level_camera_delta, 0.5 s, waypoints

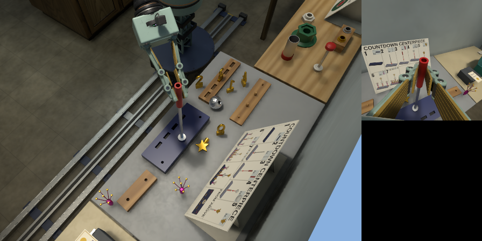R -34 722 497, 32 53 -79, -93 0 -38, 20. Base. Camera 1077, -3 87 48, 100 4 0

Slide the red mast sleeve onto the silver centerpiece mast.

R500675500499500500480 B500500500
